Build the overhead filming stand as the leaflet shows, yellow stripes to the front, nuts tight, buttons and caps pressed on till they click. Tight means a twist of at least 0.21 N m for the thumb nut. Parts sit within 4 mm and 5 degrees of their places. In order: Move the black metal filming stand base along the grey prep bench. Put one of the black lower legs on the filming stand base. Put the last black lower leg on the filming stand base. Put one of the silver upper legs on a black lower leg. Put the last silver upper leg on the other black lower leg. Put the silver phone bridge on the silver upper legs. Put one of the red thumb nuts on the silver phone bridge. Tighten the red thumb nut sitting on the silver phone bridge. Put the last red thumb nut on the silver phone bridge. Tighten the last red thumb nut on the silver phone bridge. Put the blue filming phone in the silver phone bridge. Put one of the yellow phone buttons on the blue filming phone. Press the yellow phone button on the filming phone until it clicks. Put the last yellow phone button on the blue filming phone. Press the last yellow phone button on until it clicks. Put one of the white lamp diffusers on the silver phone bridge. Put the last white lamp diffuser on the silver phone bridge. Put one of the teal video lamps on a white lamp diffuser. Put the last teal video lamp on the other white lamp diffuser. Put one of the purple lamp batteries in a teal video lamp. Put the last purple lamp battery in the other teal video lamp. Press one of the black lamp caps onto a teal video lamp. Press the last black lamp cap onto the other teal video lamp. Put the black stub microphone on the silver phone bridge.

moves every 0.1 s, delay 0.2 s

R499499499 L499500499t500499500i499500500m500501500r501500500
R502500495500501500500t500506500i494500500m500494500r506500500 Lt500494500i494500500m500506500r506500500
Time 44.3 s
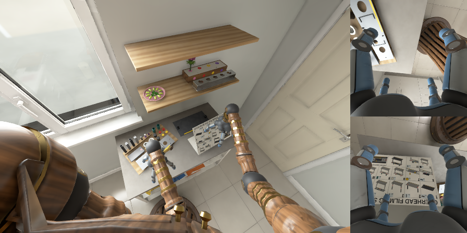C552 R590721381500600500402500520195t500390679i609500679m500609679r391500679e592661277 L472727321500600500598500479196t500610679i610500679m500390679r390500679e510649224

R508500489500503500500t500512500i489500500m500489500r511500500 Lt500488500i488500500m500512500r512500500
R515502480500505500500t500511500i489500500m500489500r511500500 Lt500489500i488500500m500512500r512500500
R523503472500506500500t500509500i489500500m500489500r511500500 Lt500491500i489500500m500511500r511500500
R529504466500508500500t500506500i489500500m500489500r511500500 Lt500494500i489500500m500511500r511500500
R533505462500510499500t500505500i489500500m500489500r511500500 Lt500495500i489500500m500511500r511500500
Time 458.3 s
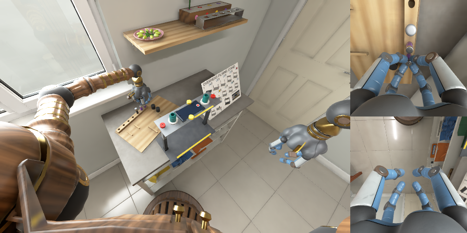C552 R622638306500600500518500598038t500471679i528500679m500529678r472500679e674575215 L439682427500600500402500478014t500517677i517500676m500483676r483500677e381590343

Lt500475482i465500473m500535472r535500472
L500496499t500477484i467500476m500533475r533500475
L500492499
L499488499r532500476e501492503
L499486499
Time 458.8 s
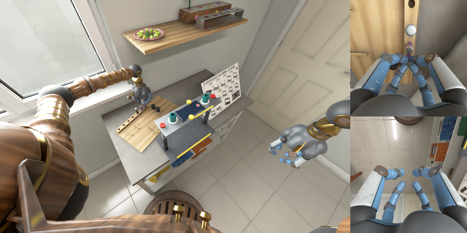C552 R622638306500600500518500598038t500471679i528500679m500529678r472500679e674575215 L439681427500600500402500478011t500515676i516500675m500485676r485500675e380589343

L500485499
L500486499
L499491499
hold
L500499499
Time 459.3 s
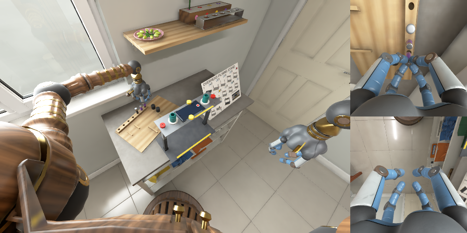C552 R622638306500600500518500598038t500471679i528500679m500529678r472500679e674575215 L439675427500600500402500478011t500515676i515500675m500485676r485500675e379585343

L500499499
L500498498
L502495492
L505490485
L508485477
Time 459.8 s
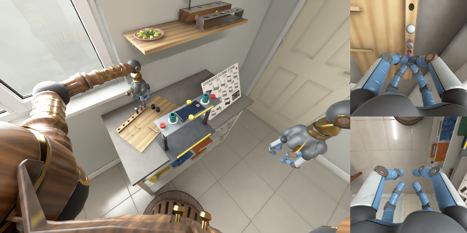C552 R622638306500600500518500598038t500471679i528500679m500529678r472500679e674575215 L440674426500600500402500478011t500515676i515500675m500485676r485500675e379585342

L511480471e489489494
L511476464e486485492
L510472459
L510471457
L510470458
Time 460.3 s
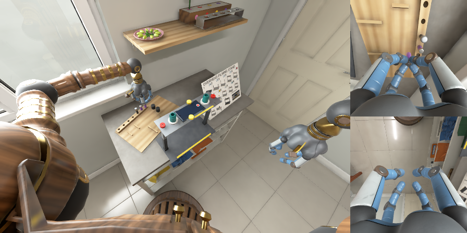C552 R622638306500600500518500598038t500471679i528500679m500529678r472500679e674575215 L445664411500600501402500478011t500515676i515500675m500485676r485500675e372580338

L512470460
L515469463e496484498
L519468467e501481503
L522466469
L524465470
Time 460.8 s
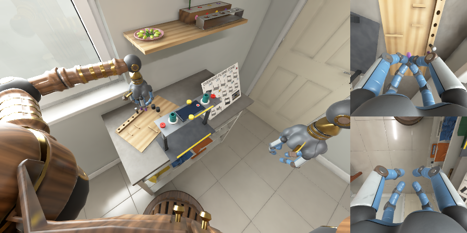C552 R622638306500600500518500598038t500471679i528500679m500529678r472500679e674575216 L453646389500600501402500478011t500515676i515500675m500485676r485500675e365571333

L526464470
L527463471e513480514
L528463472e517478515
L529463472e520477516
L530463472
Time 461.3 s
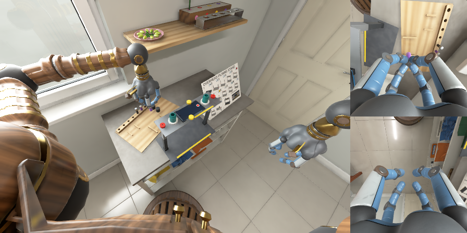C552 R622638306500600500518500598038t500471679i528500679m500529678r472500679e674575216 L467627374500600501402500478011t500515676i515500675m500485676r485500675e369561338

L529463472
L529463472
L529464472e527475516
L529464472e528474515
L530465472i468500475m500532476e530474514
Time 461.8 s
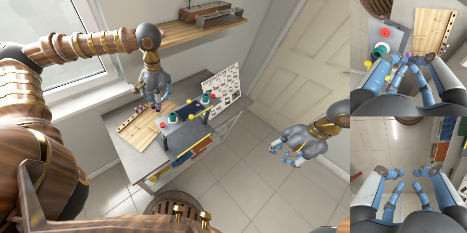C552 R622638306500600500518500598038t500471679i528500679m500529678r472500679e674575216 L482609360500600501402500478011t500515676i515500675m500485676r485500675e378551344

L529469473
L523478478
L516490484
L508502491
L502509496
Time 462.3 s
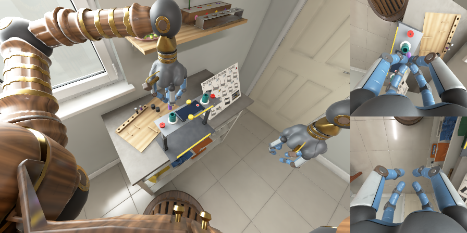C552 R621638306500600500519500598038t500471679i528500679m500529678r472500679e673575216 L497594347500600501402500478011t500515676i515500675m500485676r485500675e393537351

L499510498
L499508499
hold
hold
L499499498
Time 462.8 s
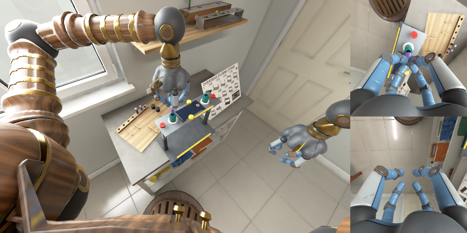C552 R622638306500600500518500598038t500471679i528500679m500529678r472500679e673575216 L498599346500600500402500478011t500515676i515500675m500485676r485500675e395540352

hold
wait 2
L498500499m500531477
L497500499
hold
hold
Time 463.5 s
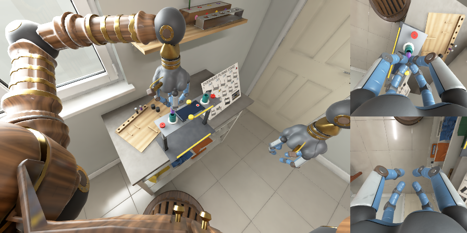C552 R622638306500600500518500598038t500471679i528500679m500529678r472500679e673575216 L498599346500600500402500478011t500515676i515500675m500485676r485500675e395540352

hold
L499501499
L499503500
L498504500
L498504499
L499504499e501499500
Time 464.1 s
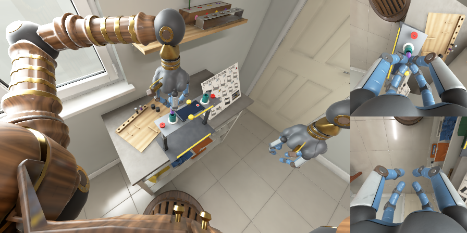C552 R622638306500600500518500598038t500471679i528500679m500529678r472500679e673575216 L498600346500600500402500478011t500515676i515500675m500485676r485500675e394541352

L499504499
L499504499
L498505499
L498505499
L498504499
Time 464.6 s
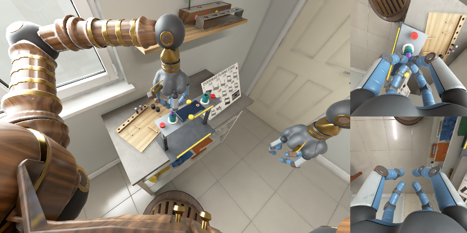C552 R622638306500600500518500598038t500471679i528500679m500529678r472500679e673575216 L498602346500600500402500478011t500515676i515500675m500485676r485500675e394541352

L499504499
L499504499
L499505499
L498505499
L498505499
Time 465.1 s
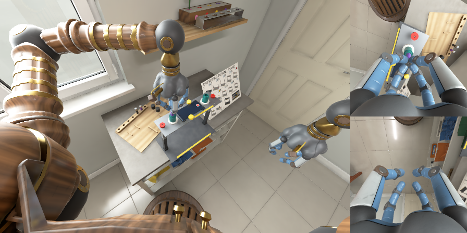C552 R622638306500600500518500598038t500471679i528500679m500529678r472500679e673575216 L498605346500600500402500478011t500515676i515500675m500485676r485500675e394543353

L498504499
L499504498
L499504499
L499505499
L498505499
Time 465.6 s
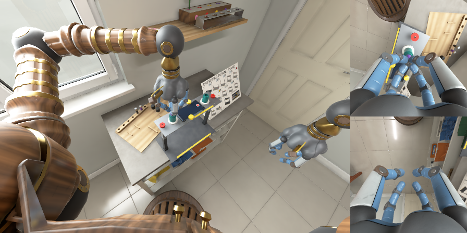C552 R622638306500600500518500598038t500471679i528500679m500529678r472500679e673575216 L498608346500600500402500478011t500515676i515500675m500485676r485500675e394545353

L498504499
L498504499
L499505499
L499505499
L499504499
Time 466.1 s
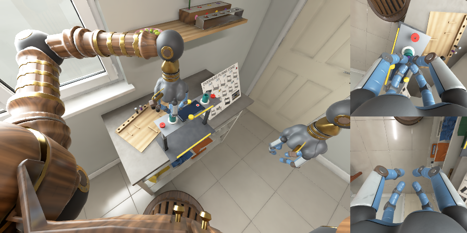C552 R622638306500600500518500598038t500471679i528500679m500529678r472500679e673575216 L498611346500600500402500478011t500515676i515500675m500485676r485500675e394547353

L499504499
L498504498
L498505498
L498504499
L498499499
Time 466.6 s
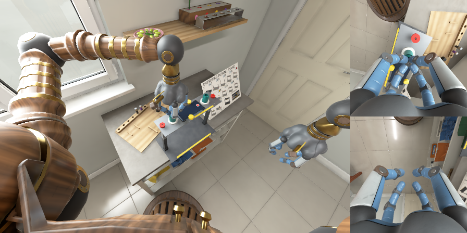C552 R622638306500600500518500598038t500471679i528500679m500529678r472500679e673575216 L498614346500600500402500478011t500515676i515500675m500485676r485500675e394548354

hold
L499500500
hold
hold
hold
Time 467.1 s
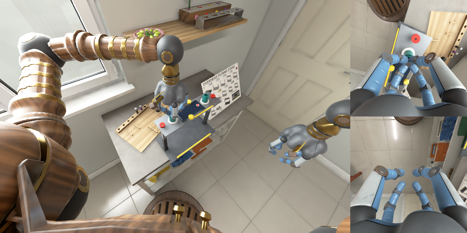C552 R622638306500600500518500598038t500471679i528500679m500529678r472500679e673575216 L498614346500600500402500478011t500515676i515500675m500484676r485500675e394548354

Lt500484490i476500484m500522486r524500484
Lt500495497i492500496m500507496r507500496
Lt500501500i501500500m500499500r499500500
Lt500501500i501500500m500499500r499500500
Lt500502500i501500500m500499500r499500500
Li501500499m500499499r499500499
hold
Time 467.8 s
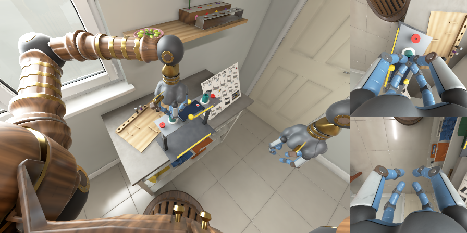C552 R622638306500600500518500598038t500471679i528500679m500529678r472500679e673575216 L498614346500600500402500478016t500517677i518500676m500482676r483500676e394548354

hold
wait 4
L498498499
L498491499
L498484500
L496481502
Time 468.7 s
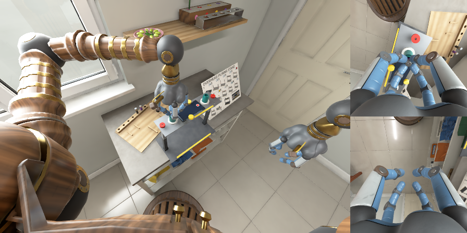C552 R622638306500600500518500598038t500471679i528500679m500529678r472500679e673575216 L498613346500600500402500478017t500518676i519500675m500481675r482500675e394548354

L491482505t500503501i502500502m500497502r497500502
L484488511t500505502i504500503m500496503r495500503
L478496516t500505502i505500503m500495503r495500503
L472505522t500504501i504500502r496500502e477507487
L468512525e475509485
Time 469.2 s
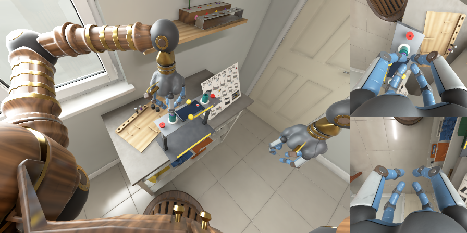C552 R621638306500600500518500598038t500471679i528500679m500529678r472500679e673575216 L492605351500600500402500478025t500522678i522500677m500478678r478500678e388546350

L468519526
L469523527m500499500
L469527527r499500500
L469529527501500501500
L470531527e484519488
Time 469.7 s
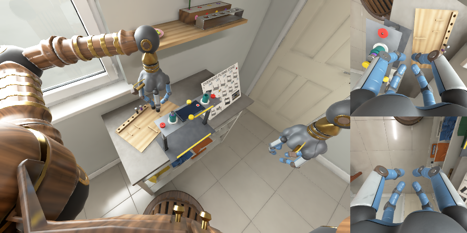C552 R622638306500600500518500598038t500471679i528500679m500529678r472500679e674575216 L477614364501600499402501479029t500524678i524500678m500476678r476500679e377553343

L470532528e487517489
L471532527e488518489
L472532527e491518491
L472532528e494517493
L473532529e495516494
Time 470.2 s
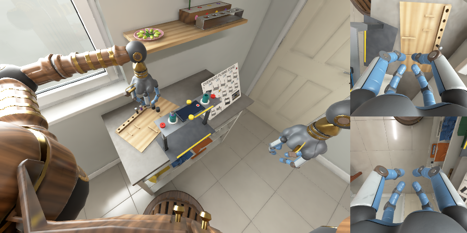C552 R622638306500600500518500598038t500471679i528500679m500529678r472500679e674575216 L460634381500600499402500479029t500524678i524500678m500476678r475500679e366566335

L474533529e496517495
L476532530e501517499
L477532530e503516501
L478532532e505515503
L479532533e508517505
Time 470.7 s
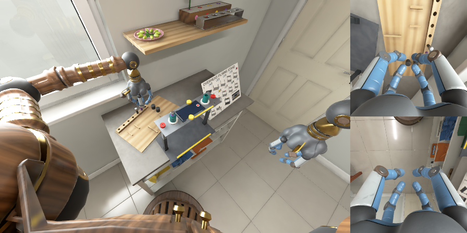C552 R622638306500600500518500598038t500471679i528500679m500529678r472500679e674575215 L446652397500600499402500479029t500524678i524500678m500476678r475500679e365575332

L480531533e510515507
L480532533e512514509
L482530531
L487524521
L494517511
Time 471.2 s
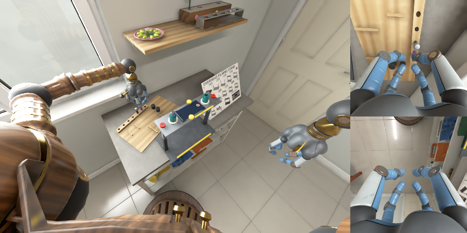C552 R622638306500600500518500598038t500471679i528500679m500529678r472500679e674575215 L436667414500600499402500479029t500524678i524500678m500476678r475500679e368581335

L498509504
L500505500
hold
hold
hold
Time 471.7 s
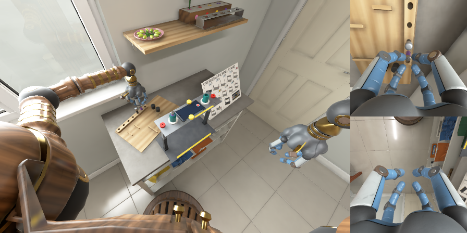C552 R622638306500600500518500598038t500471679i528500679m500529678r472500679e674575215 L433675419500600500402500479029t500524678i524500678m500476678r475500679e371586336

hold
hold
L501499499
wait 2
L500500499
L500504500
L500509500
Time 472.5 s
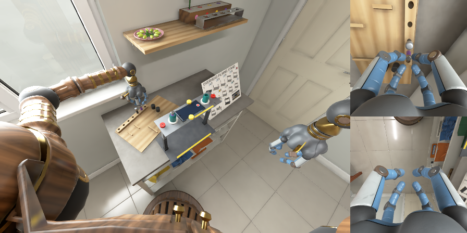C552 R622638306500600500518500598038t500471679i528500679m500529678r472500679e674575215 L433675419500600500402500479029t500524678i524500678m500476678r475500679e371586336

L500513499
L500513499
L500510499
L500507499
hold
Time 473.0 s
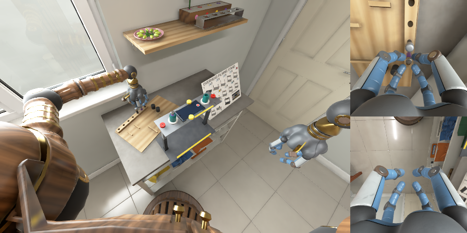C552 R622638306500600500518500598038t500471679i528500679m500529678r472500679e674575215 L434681419500600500402500478029t500524678i524500678m500476678r475500679e373590336

hold
L499499499t500498500i498500500m500502500r502500500
Lt500493500i493500500m500508500r508500500e502496503
Lt500497500i497500499m500503499r503500499
Lt500489494i484500491m500516491r517500491
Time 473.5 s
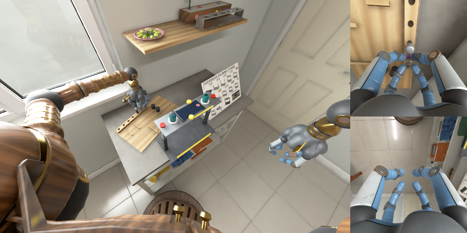C552 R622638306500600500518500598038t500471679i528500679m500529678r472500679e674575215 L434682419500600500402500478029t500524678i524500678m500476678r476500679e373590336

Lt500497500i497500500m500503500r503500500
Lt500501501i505500502m500497502r496500502
Lt500494497i490500495m500510495r510500494
L500500499t500482488i474500482m500526481r526500481
L500499499t500473482i462500472m500537472r537500472
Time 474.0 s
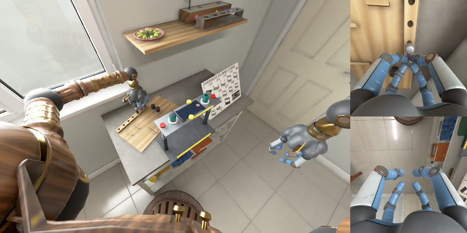C552 R622638306500600500518500598038t500471679i528500679m500529678r472500679e674575215 L433682419500600500402500479017t500518678i519500678m500482678r481500678e373589337

L500496499t500475483i465500474m500535474r535500475
L500492499t500476484i466500475
L500488499
L499485499
L499484499
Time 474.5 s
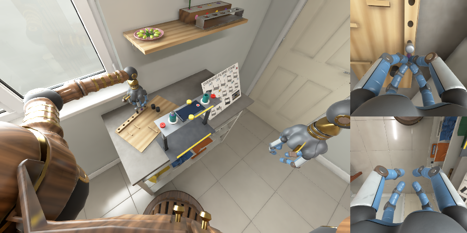C552 R622638306500600500518500598038t500471679i528500679m500529678r472500679e674575215 L434680419500600500402500479011t500515676i515500676m500485676r485500676e372588336

L499486499
L500492499
L500497499
hold
hold
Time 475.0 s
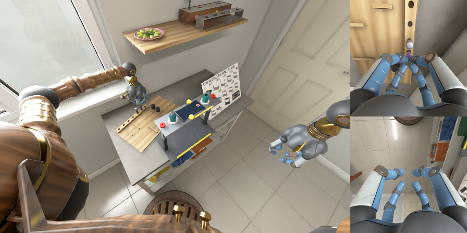C552 R622638306500600500518500598038t500471679i528500679m500529678r472500679e674575215 L434674419500600500402500479011t500515676i515500676m500485676r485500676e372586336

L506497494
L513495489
L521492482e503498503
L528490477e504495505
L534488473
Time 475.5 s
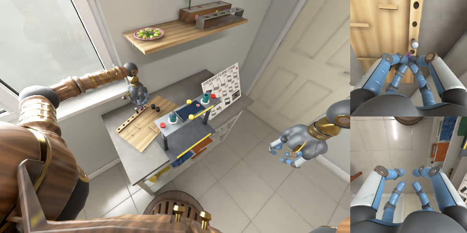C552 R622638306500600500518500598038t500471679i528500679m500529678r472500679e674575215 L438673416500600500402500478011t500515676i515500676m500485676r485500676e372586336

L538487470
L539485470
L539485471e512495511
L538483473e514493513
L536480476e516493514
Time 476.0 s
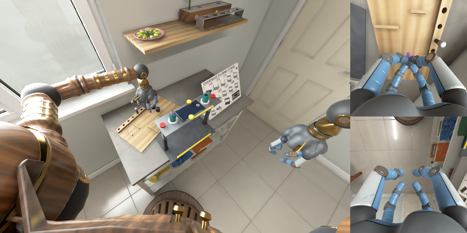C552 R622638306500600500518500598038t500471679i528500679m500529678r472500679e674575215 L457666401500600501402500478011t500515676i515500676m500485676r485500676e373584338

L536477479e518493515
L535475483e520491516
L534472487e522489517
L533468491e525487518
L533465496e526484518
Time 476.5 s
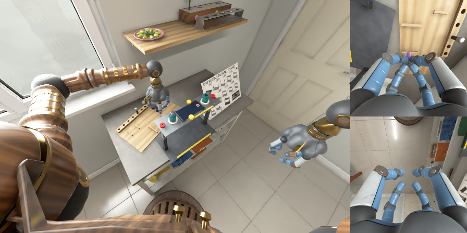C552 R622638306500600500518500598038t500471679i528500679m500529678r472500679e673575215 L479653389500600501402500478011t500515676i515500676m500485676r485500676e384578348

L533464498e528481518
L533463499
L534461500
L534461500
L534462499e534479514
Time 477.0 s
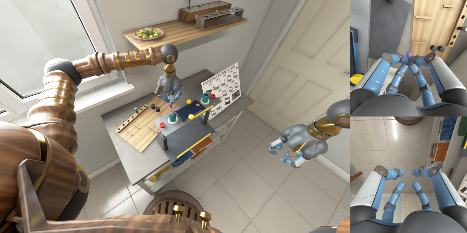C552 R622637306500600500518500598038t500471679i528500679m500529678r472500679e673575215 L496635389500600500402500478011t500515676i515500676m500485676r485500676e395569355

L533463499e534478512
L533463498e536479511
L533465495e536480509
L534466492
L535467489
